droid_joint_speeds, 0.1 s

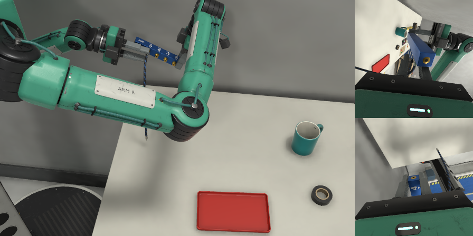R joints 59 35 -61 87 88 -102 93, 575 -178 269, -35 23 -91, -69 -72 8, 25. L joints 8 7 -48 121 1 -47 105, 481 -122 314, 68 -69 -26, 24 -14 96, 23. Torso joints 888. Camera -45 -996 1214, 38 52 -77, 79 -61 -1

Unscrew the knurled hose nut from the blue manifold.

[0.00, 0.00, 0.00, 0.00, 0.00, 0.00, 0.00, 1.00, 0.77, -0.35, 0.00, -0.11, 0.68, -2.08, 0.11, 0.79, 0.003]
